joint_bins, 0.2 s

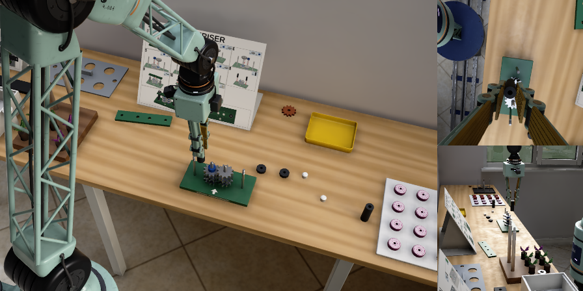R joints 20 13 129 -3 38 72, 513 -187 190, -1 -3 -100, 100 0 -1, 23. Torso joints 19. Base. Camera -312 -502 1265, 61 19 -77, 31 -95 1

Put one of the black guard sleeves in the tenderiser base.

120 130 127 128 127 136 16 128 128 128 128
